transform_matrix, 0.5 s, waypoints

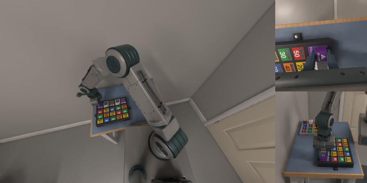R 365 439 55, 0 1 -100, 98 19 1, 27. Camera -3 147 709, 59 -3 -81, -5 -100 0
matrix: -0.191 0.982 0.005 0.365 0.982 0.191 0.009 0.439 0.008 0.006 -1.000 0.055; gripper: 0.027

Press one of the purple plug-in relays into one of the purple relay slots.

matrix: -0.192 0.981 0.002 0.365 0.981 0.192 0.008 0.438 0.007 0.004 -1.000 0.056; gripper: 0.042
